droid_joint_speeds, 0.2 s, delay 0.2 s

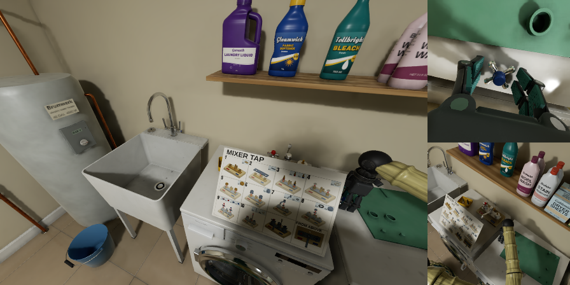R joints 111 100 66 115 -95 -89 -46, 490 -651 873, 0 0 -100, -88 47 0, 68. Torso joints 607. Base. Camera 138 -19 1475, 83 -8 -56, -11 -99 -1

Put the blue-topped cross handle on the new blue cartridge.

[0.00, 0.00, 0.00, 0.00, 0.00, 0.00, 0.00, 0.64, 0.000, 0.000, 0.000, 0.00]
